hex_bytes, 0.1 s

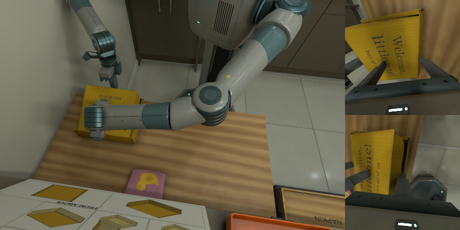R -263 754 584, -3 98 -18, 15 18 97, 0. L -290 736 423, -25 85 46, -13 44 -89, 120. Base. Camera 835, 1 85 52, 100 -1 0

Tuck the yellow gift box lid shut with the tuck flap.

8048007FB800800800FFF8058068117E0804808101800800800
